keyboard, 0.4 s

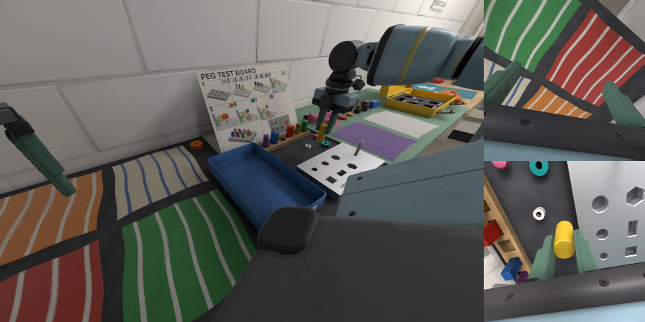R 277 254 516, 0 100 1, 56 1 -83, 25. L -230 129 80, 0 100 0, -58 0 -81, 110. Base. Head -54 37. Camera 368, 0 60 80, 100 0 0

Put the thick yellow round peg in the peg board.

R> d41 f3 s38 e1 x25
